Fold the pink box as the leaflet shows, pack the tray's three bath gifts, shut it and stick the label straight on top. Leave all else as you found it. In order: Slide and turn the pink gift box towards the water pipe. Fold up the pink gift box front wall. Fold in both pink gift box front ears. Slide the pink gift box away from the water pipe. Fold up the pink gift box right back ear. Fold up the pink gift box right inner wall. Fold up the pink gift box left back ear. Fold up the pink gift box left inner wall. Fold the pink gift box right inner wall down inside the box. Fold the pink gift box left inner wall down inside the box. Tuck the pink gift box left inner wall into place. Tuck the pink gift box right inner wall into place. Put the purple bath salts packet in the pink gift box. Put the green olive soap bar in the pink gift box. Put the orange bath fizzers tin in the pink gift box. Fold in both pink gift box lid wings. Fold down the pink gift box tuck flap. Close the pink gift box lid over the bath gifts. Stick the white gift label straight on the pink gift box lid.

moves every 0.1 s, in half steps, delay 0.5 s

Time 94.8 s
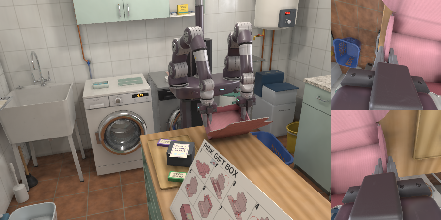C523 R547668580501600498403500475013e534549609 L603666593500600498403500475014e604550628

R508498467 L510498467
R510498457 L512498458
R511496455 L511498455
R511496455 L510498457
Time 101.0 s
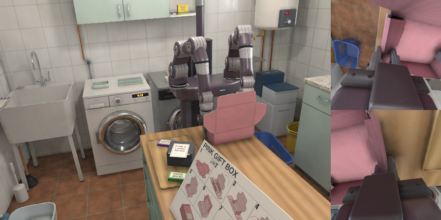C523 R547684579502600499403502476013e536561601 L602668588500600500403500476026e603553625

L502510500502500500495
hold
hold
L501512502
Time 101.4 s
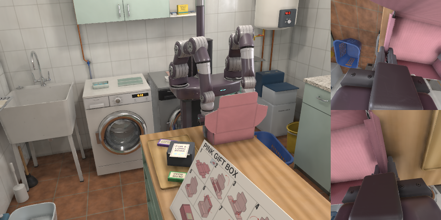C523 R547684579500600499403500476012e537561601 L603670589500600500403500476011e604553625

L501516504
L501520504
L501524504
L501526504
L501530504
hold
L501530504
hold
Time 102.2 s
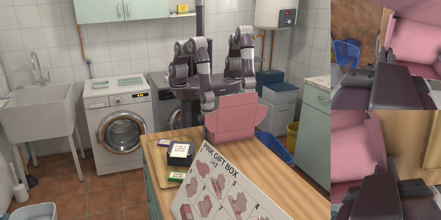C523 R547684579500600499403500476012e537561601 L604670589500600500403500476008e604553624

hold
hold
L501514504
L501502504502500500518
